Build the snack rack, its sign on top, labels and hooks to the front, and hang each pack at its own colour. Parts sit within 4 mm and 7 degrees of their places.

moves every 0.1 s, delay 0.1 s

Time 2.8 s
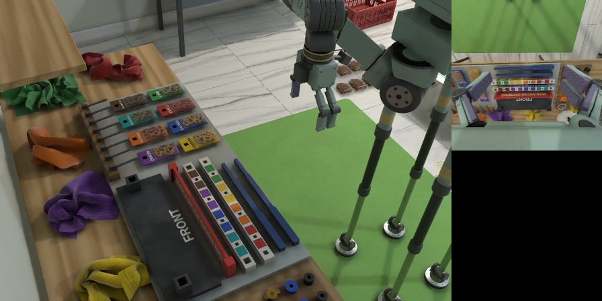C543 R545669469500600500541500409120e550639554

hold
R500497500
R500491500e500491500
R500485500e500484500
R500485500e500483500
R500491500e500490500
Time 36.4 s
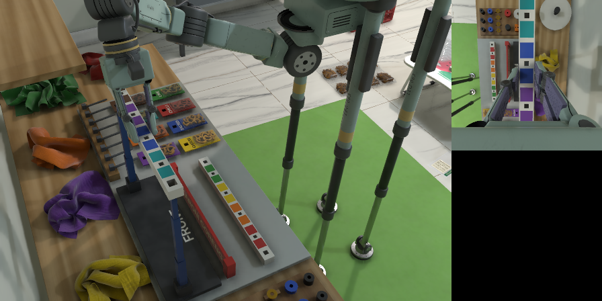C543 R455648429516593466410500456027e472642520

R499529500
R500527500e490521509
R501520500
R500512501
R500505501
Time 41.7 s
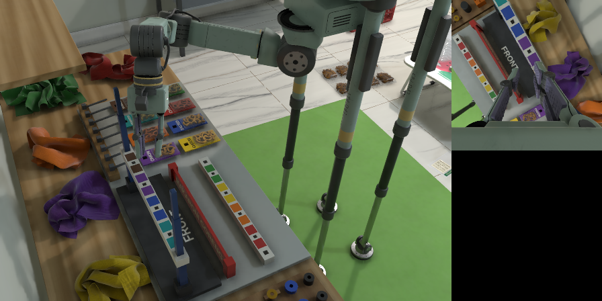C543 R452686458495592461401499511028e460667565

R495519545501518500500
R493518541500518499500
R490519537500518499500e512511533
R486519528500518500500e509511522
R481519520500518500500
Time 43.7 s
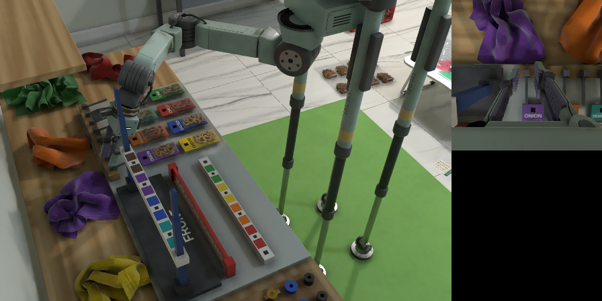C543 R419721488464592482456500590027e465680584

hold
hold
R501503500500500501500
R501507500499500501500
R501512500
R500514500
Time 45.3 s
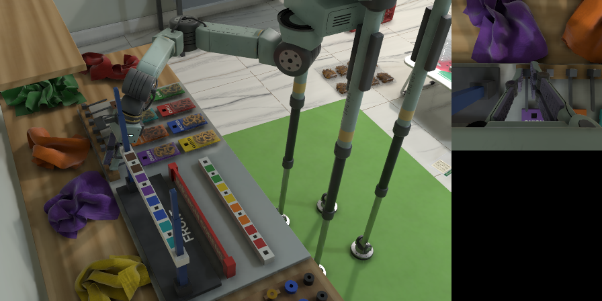C543 R419726488463591482456500590013e465683586

R505482500
R515477499
R527474499500500499500
R537470498
R542469498501500499500
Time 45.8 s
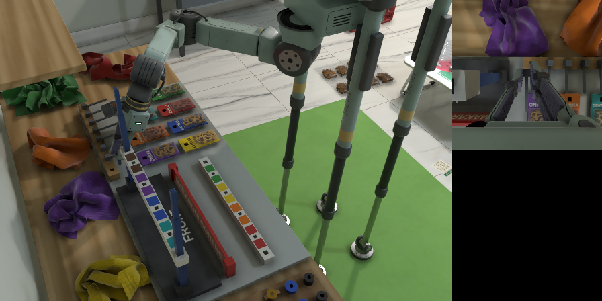C543 R428715487463591481456501590013e466677586

R544469498
R545469497e499482493
R544469497e498484490
R544469496e501471490
R540472492500500498500e504460489
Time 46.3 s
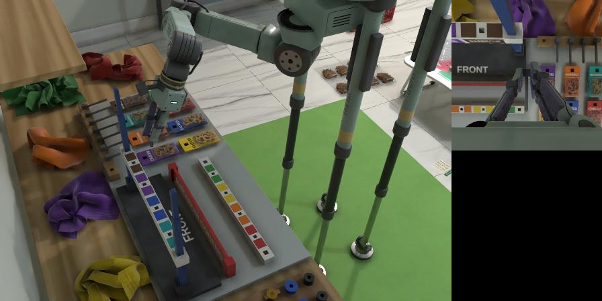C543 R452697486463591482456500590013e465668584

R537475486e502465481
R532479477501500498500e497474470
R525483469e496478462
R519487461
R515491454500500499500
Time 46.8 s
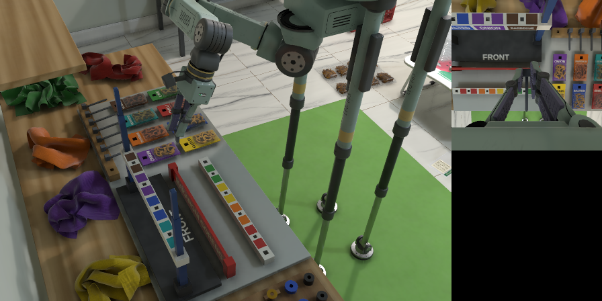C543 R469686474465592483456500590013e465651571

R512494450
R510495447e499497445
R507496447499499499500e501503445
R504498448e505501450
R500499447e509499451
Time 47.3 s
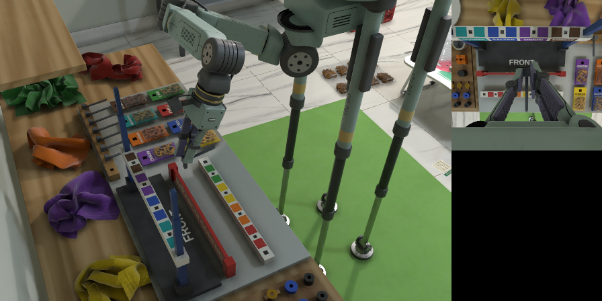C543 R475683446467593484456500590013e465645542

R496500446500500500500e511501452
R491502448
R488503448499500499500
R487505451
R487507456
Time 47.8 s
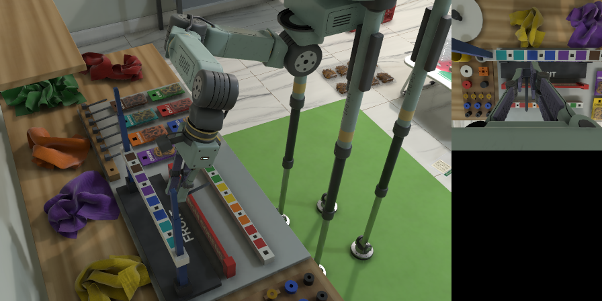C543 R472683418469594485456500590013e472646516

R490509470
R493510484500500500500
R496508494
R499506499
hold
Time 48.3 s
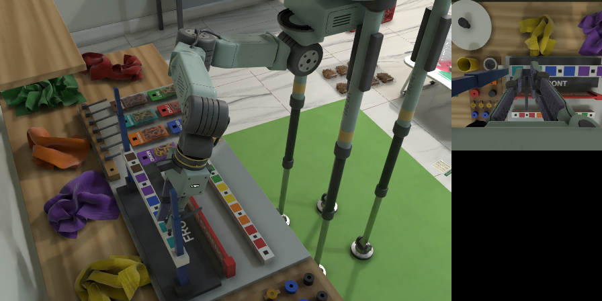C543 R468687406469594485456501590013e477649503

hold
hold
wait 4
R500502500
R500504500
R500505500
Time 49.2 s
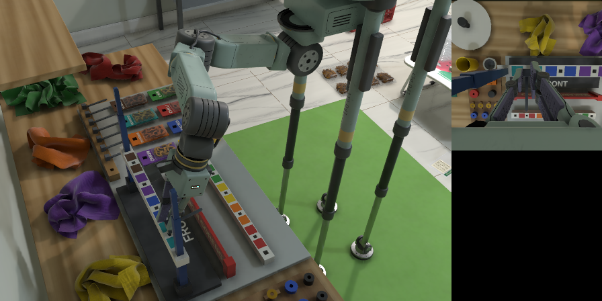C543 R468688406469594485456501590013e477650504

R500505500
R500504500
hold
hold
R500500500
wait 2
R500502500
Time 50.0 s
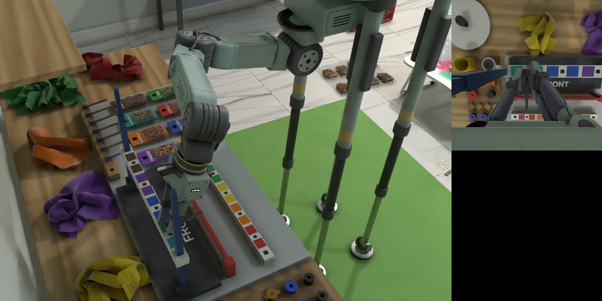C543 R468690406469594485456501590013e476651504

R500504500
R500507500
R500509500
R500507500
R500504500500500500513
